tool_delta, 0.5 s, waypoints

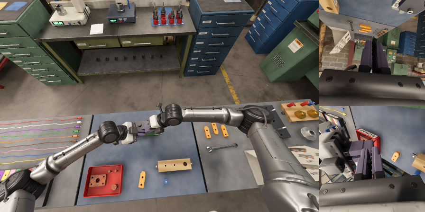R -59 589 175, -69 71 -14, 70 70 14, 6. L -96 617 155, 69 71 13, -18 0 98, 6. Base. Camera 1691, 0 89 46, 100 0 0

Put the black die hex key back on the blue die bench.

R500500500500501500520 L500500500500500499494 B500500500
